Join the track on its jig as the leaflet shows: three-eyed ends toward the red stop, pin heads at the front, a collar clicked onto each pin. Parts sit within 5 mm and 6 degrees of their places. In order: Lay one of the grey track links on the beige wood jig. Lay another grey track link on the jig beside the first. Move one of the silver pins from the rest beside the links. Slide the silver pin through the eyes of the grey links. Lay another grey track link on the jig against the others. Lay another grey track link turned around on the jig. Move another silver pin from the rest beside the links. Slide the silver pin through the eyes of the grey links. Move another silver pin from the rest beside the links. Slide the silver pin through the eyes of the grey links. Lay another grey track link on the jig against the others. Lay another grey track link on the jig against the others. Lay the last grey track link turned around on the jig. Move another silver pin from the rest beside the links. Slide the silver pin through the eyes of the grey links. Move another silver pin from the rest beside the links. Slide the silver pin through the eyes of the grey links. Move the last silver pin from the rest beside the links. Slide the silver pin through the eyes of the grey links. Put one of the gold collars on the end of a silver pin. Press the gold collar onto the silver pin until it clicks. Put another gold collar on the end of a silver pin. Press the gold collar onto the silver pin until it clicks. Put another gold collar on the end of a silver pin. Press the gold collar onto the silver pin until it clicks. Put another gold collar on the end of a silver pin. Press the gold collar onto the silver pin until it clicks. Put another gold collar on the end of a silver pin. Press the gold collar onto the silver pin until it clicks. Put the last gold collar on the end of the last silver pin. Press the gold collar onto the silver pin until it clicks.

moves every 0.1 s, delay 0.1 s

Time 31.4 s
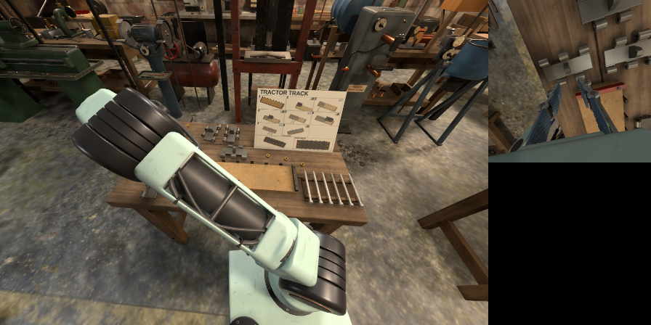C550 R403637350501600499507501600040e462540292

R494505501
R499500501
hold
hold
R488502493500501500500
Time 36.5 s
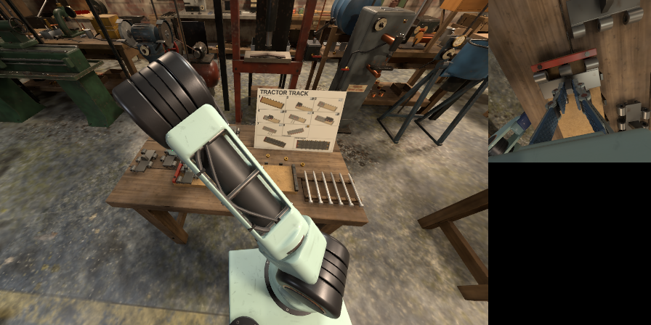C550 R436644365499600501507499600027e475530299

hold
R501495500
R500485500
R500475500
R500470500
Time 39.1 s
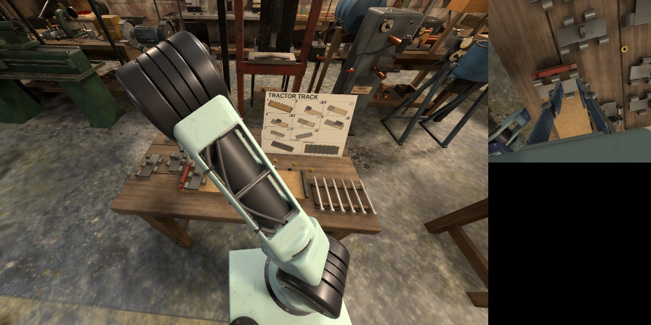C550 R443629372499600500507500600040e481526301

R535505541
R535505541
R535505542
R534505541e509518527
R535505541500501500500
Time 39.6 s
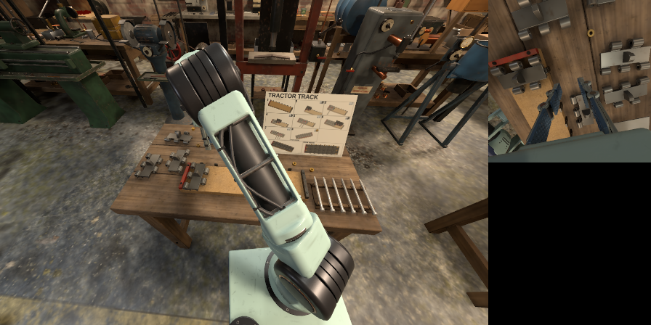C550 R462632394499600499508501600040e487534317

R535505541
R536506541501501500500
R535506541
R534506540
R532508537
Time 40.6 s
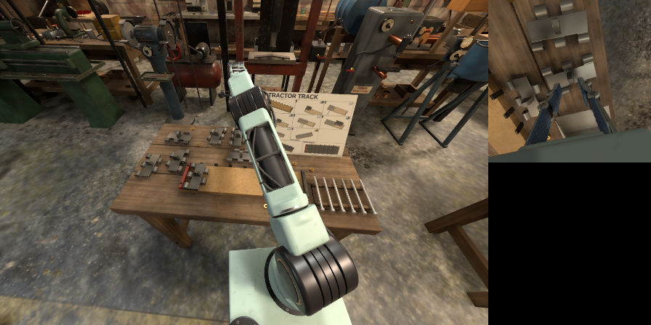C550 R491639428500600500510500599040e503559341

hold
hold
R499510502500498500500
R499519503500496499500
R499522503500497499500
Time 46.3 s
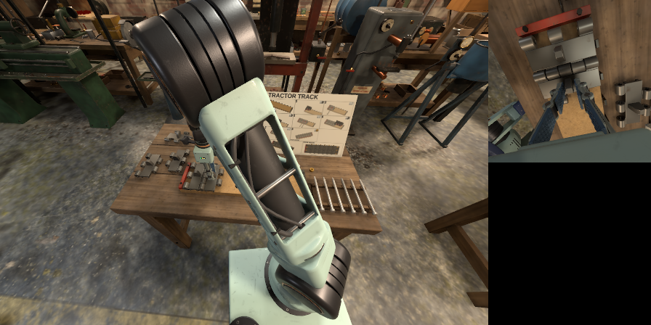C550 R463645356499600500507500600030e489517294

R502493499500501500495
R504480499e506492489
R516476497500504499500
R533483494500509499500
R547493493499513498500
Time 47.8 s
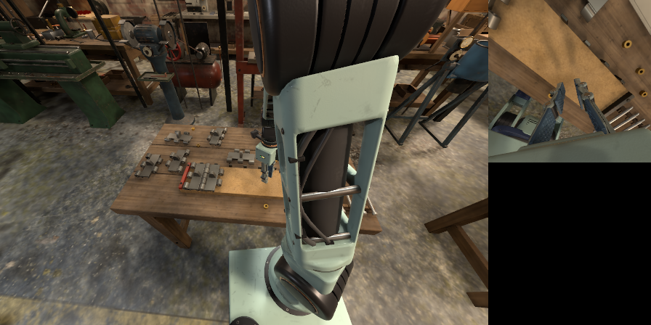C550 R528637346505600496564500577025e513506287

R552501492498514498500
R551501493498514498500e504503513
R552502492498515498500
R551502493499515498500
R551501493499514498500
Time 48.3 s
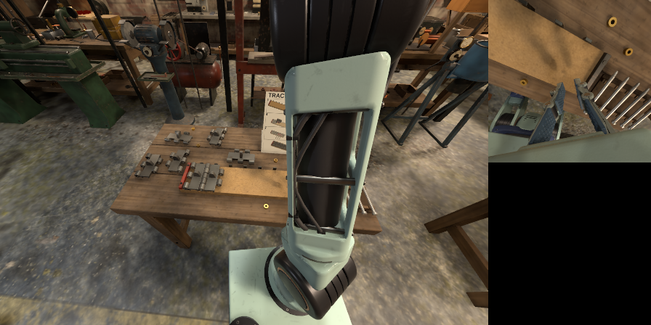C550 R557638341505599491583501556025e518508295

R551501492498514498500
R551501492498514498500e510511525
R551501493498514498500
R550501493498513498500
R550502493498514498500
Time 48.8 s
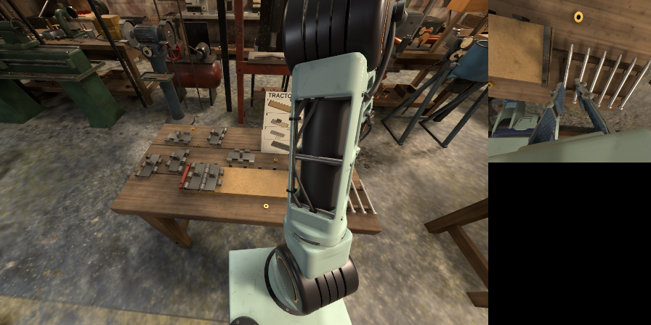C550 R585638337504599486595501532025e526514309

R551502492498514499500
R551501493498514499500e526519525
R552501493499514499500e528521524
R550502493499514499500
R548503492498513499500
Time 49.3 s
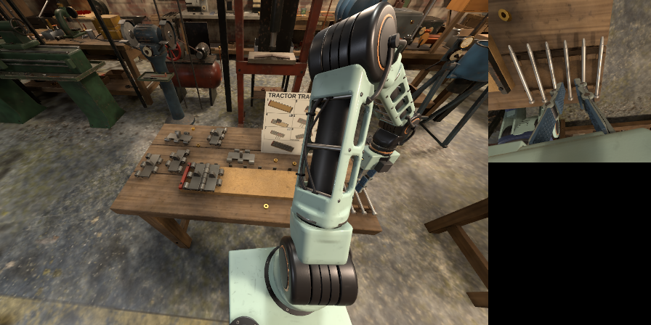C550 R614639333500598482600501504025e542525322

R540506494498511499500
R528509496499508499500
R516508498500504499500
hold
hold
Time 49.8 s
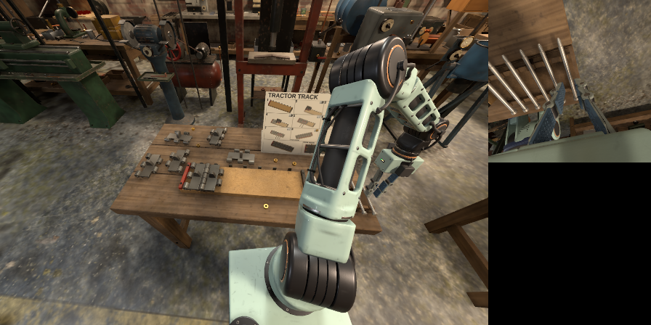C550 R627643331498598480600500492025e553532327

hold
hold
R501510499
R502520498501500500500
R502521499
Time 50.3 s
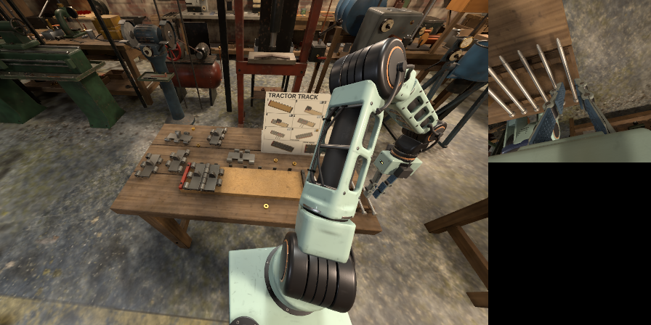C550 R627647331498598481600500492025e554534328

R501516500e503509507
R500509500e501507505
R500503500
hold
R500500500500500500475
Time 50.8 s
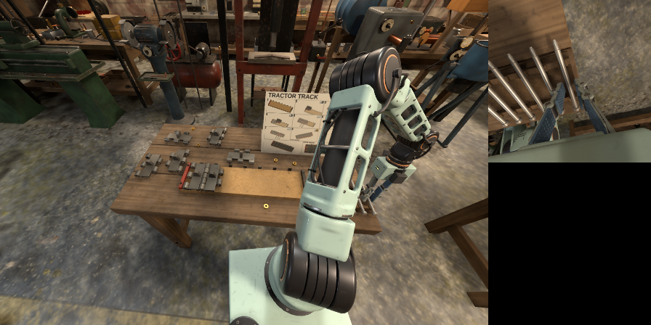C550 R628651331498598481600500492025e555536330

hold
hold
hold
hold
hold
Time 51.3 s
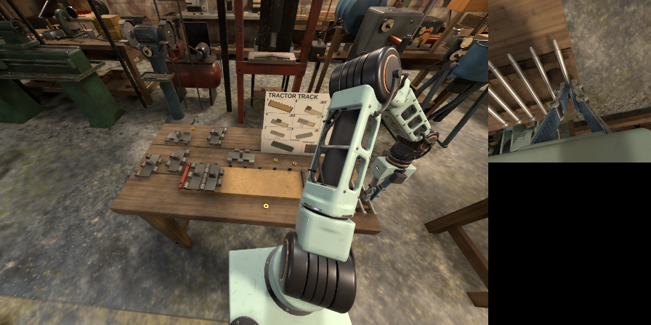C550 R628651331498598481600500492009e555536330

hold
hold
R499485500
R496471501
R482467504
R468472506
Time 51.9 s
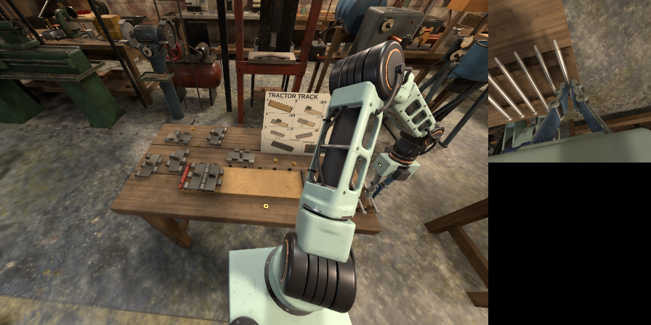C550 R626643331499598481600500492009e550530326

R456483509e464482491
R451495510e463487493
R449500511e465488492
R448500510e467488490
R449500510
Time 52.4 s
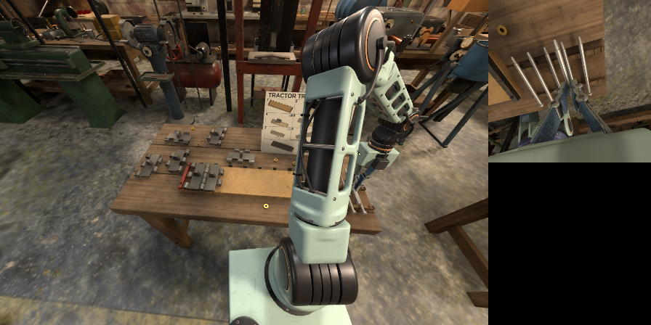C550 R600638336499598481600499492009e530522320

R449501511
R449501510
R449500510e472494486
R449500511
R449500511
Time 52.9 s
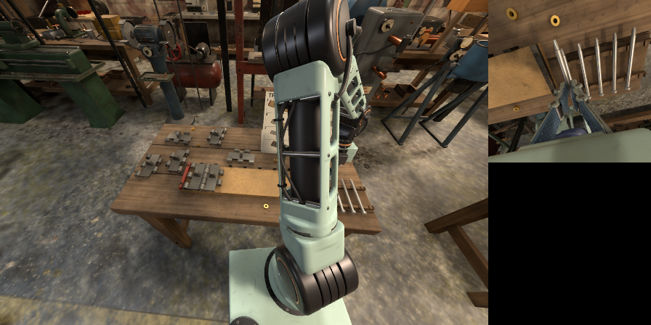C550 R572638342499598481600499492009e514517312

R448500510
R449500510e477499487
R448501510499500500500
R448501509
R449500506
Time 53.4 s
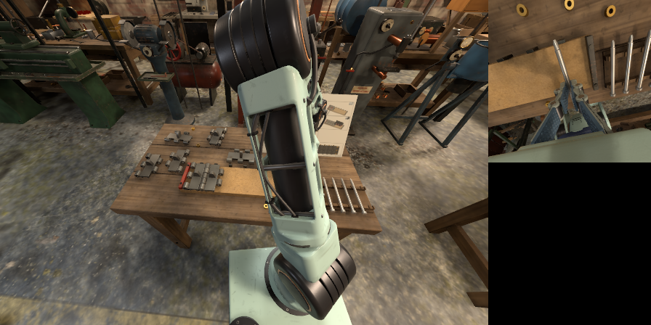C550 R543638348500598480600499492009e501516304

R448500503
R448500499e483499483
R448500496e482499483
R449500493e485498482
R449501489e487498480
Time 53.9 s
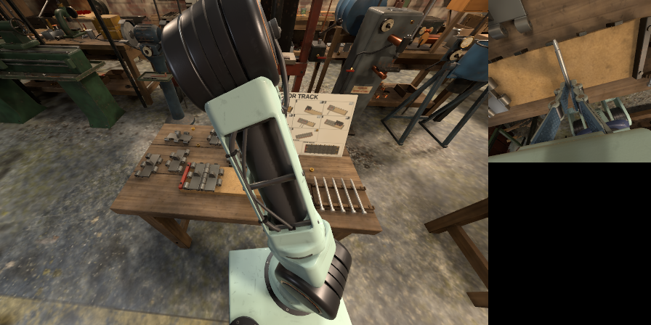C550 R514639348499598480600499492009e492516295

R450501485e489498479
R451500481e491497478
R454500477e493496477
R455500474500499501500e494496477
R457500472e495496477
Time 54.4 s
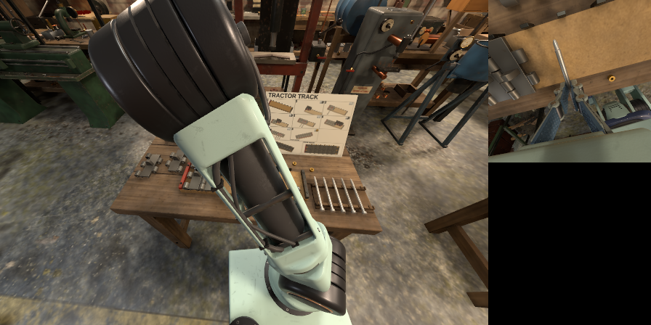C550 R487639337499598481600499492009e486514282

R458500470
R458500468
R458500468
R459501470
R463502473e492504483
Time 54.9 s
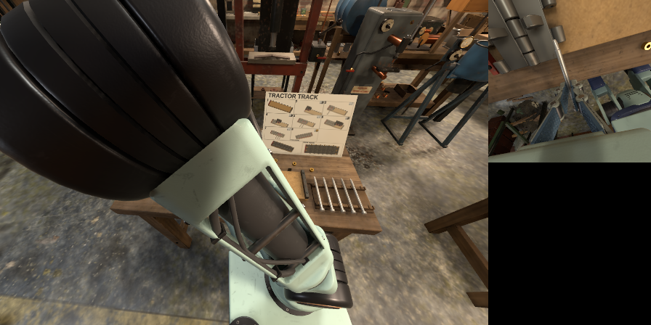C550 R463639320499598481600500493009e484513270

R472505479
R481507486
R491505494
R498501498
hold
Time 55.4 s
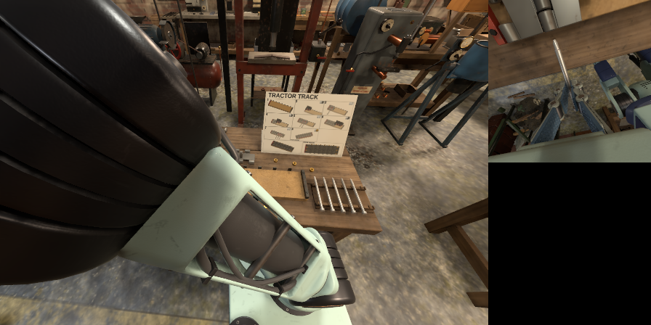C550 R452642312499598481600500493009e481515266

hold
R498511503
R497520506500501500500
R497519509
R499512510
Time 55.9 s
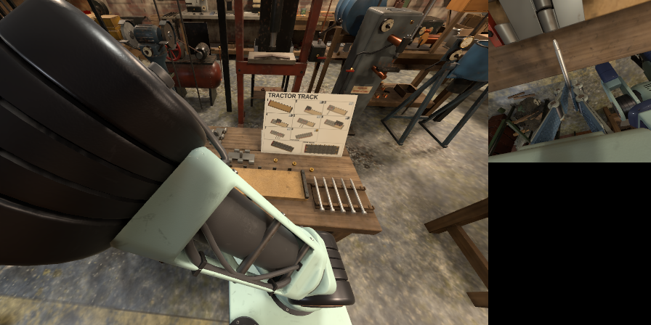C550 R451647314499598480600500492009e476519269

R501505512
R501501514
R501500518500500500500
R501501521
R502501526e491510514
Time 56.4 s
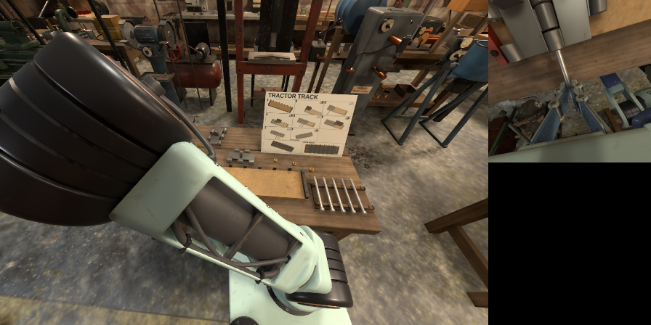C550 R451649322499598481600500492009e473522275

R502500528e491511516
R502501526
R502501522
R501501512
hold
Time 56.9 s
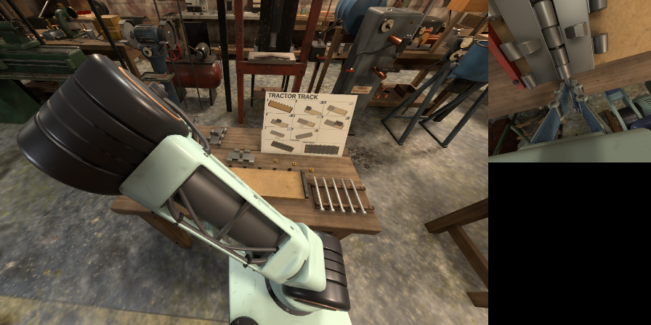C550 R453649335499598480600500492009e470526282

hold
R500502500500500500518
hold
hold
hold
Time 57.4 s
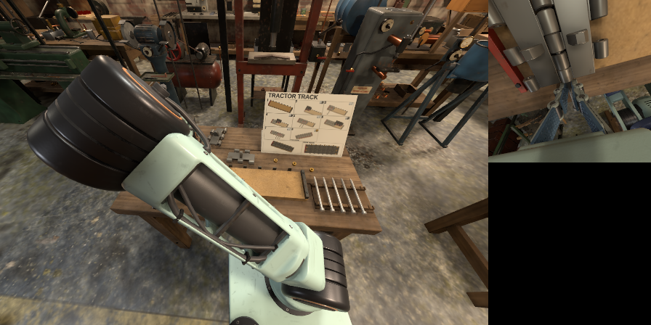C550 R453650335499598480600500492020e470526282

hold
hold
R499499498
R498498486
R498498471
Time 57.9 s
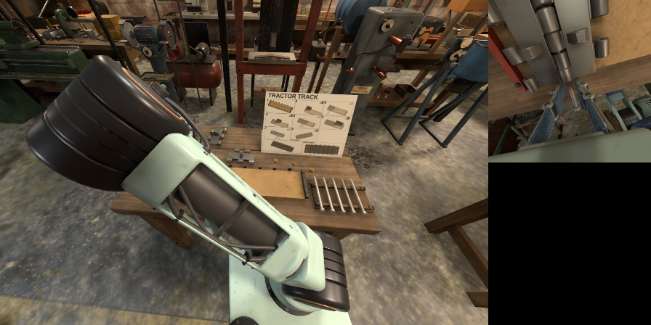C550 R452649332498598480600500492027e471525280

R497497459
R496496455e511486470
R493497463
R489498477
R488499495
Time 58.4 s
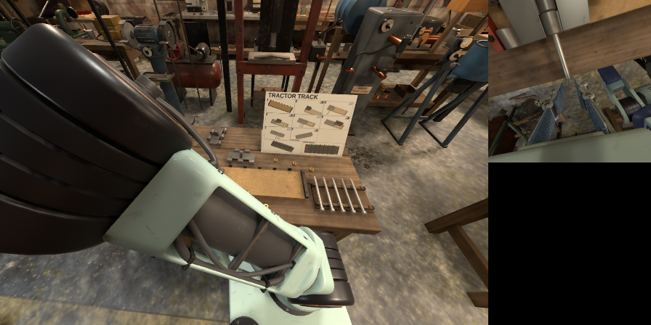C550 R449648313498598481600500492027e475519268

R489500508
R495500518
R500500525
R502500530
R502500531
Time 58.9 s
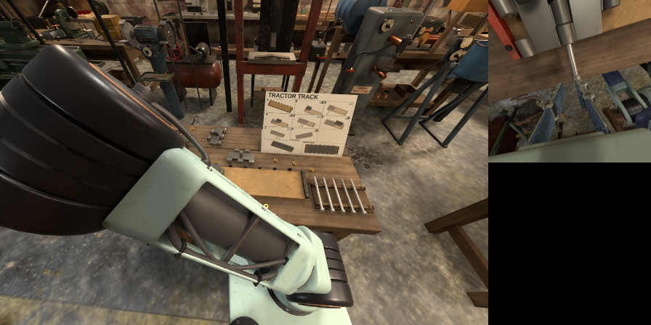C550 R447648323499598480600500492027e472523274

R502500528e492510515
R503500525
R502501520
R501501514
R500500507
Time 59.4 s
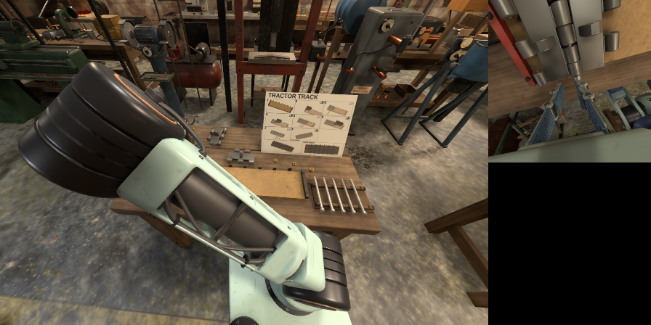C550 R448648335499598479600500492027e469527281

R500500504
hold
hold
R500486501501500500513
R502473500
R511467507502500500500
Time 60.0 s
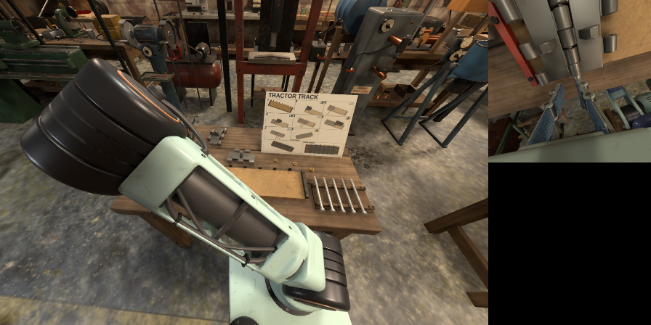C550 R448642335499598480600500491037e472524280

R520471518503500500500
R526482529503501500500e509495508
R530493537503501499500e503502515
R531499540503500499500e502505520
R531499540504500500500e503505522
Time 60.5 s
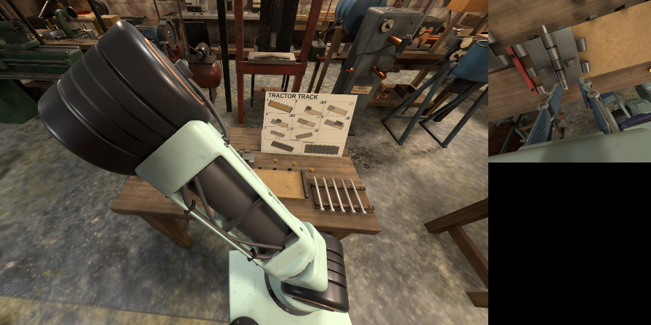C550 R463633351499599486600500491040e477522285

R531498539504501500500e503505521
R531498540504501499500
R531499540504501499500
R532499540505501499500
R531499539505501500500
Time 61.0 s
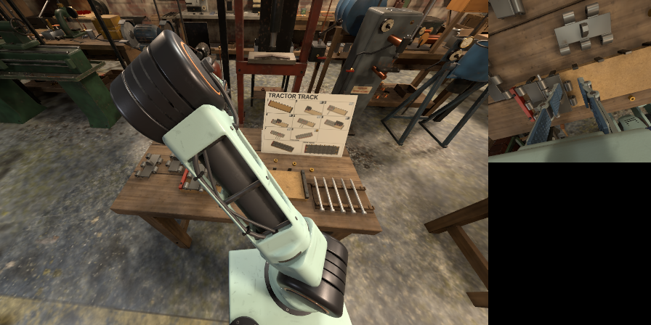C550 R480633373499600493599500489040e479526299

R531500539504501500500
R529506538504500499500
R526512532504500499500e503516523
R517516521
R508517511502501500500
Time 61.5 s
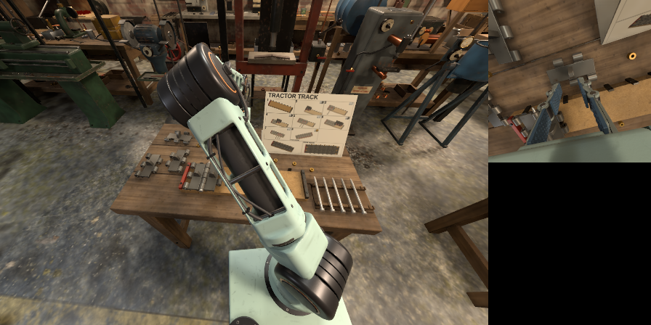C550 R494637391500600499599500488040e483533312

R502511504
hold
hold
hold
R501509499
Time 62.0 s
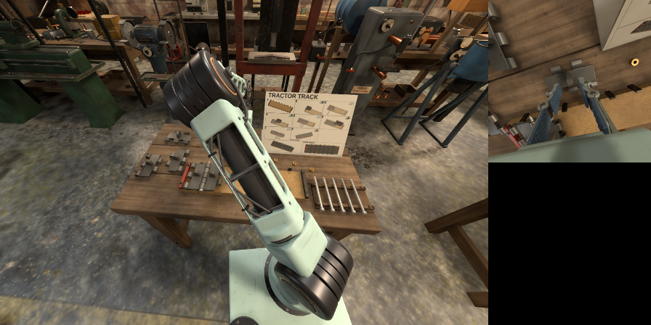C550 R495640393500600500599500487040e483534313

R501518499500499500500
R501520499
R500517500
R500515499
R500512500
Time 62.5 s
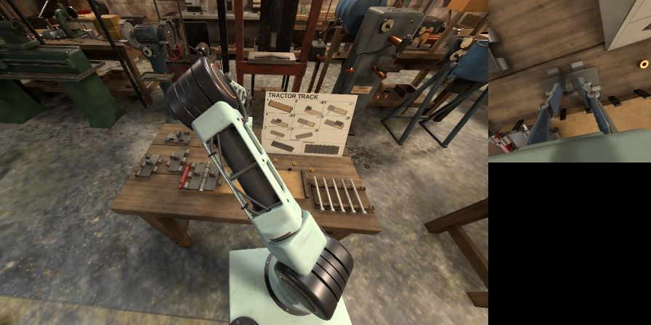C550 R495649392500600500599500488040e482537316

R500506500
R500502500
hold
R500500500500500500460
hold
hold
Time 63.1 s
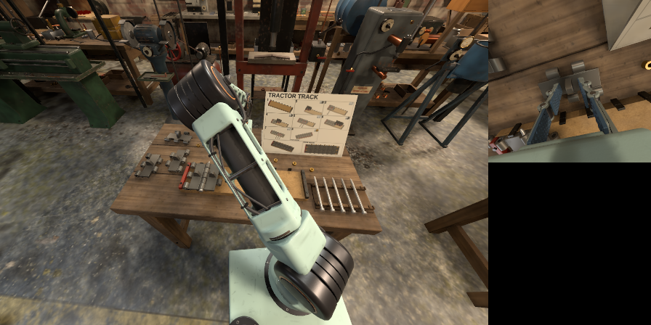C550 R495651392500600500599500488035e482538317

hold
hold
hold
hold
hold
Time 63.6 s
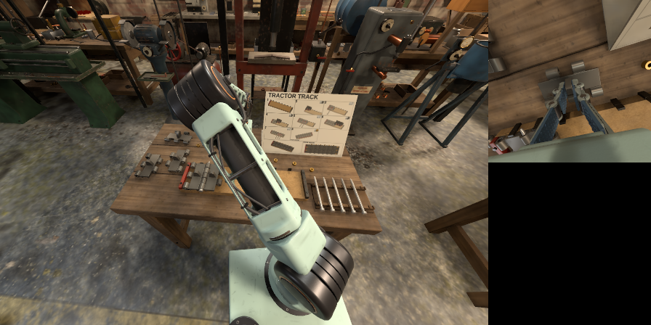C550 R495651392500600500599500488014e482538317

hold
hold
R500486500
R500472499500502500500
R498463494501508500500e499484483
R496463488501513500500e495485479
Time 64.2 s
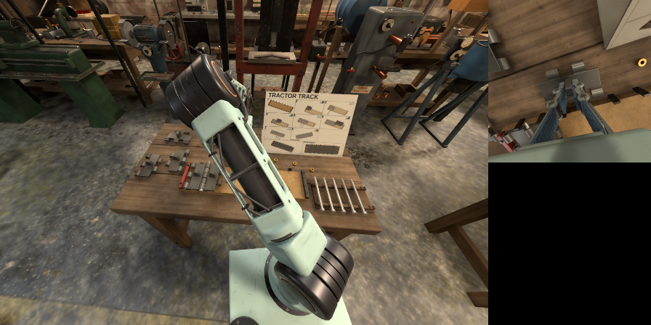C550 R495642391500600500598500483014e482534312

R493473486500516500500e495488480
R494482485500518500500
R495490485500517500500
R494492485500517500500
R494495485500517500500
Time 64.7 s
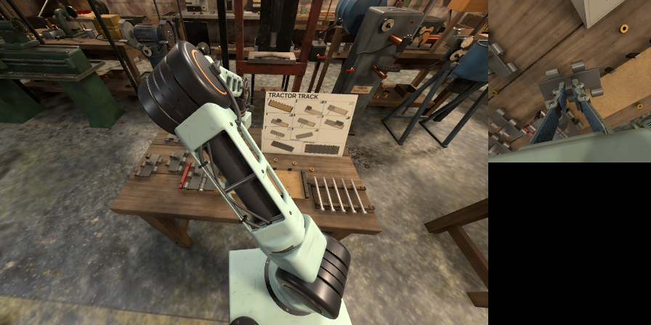C550 R492634383500600500588500452014e479529303

R494496485500517500500
R495496485499518500500
R495496484499517500500
R495496485500517500500e491499486
R494496485500517500500
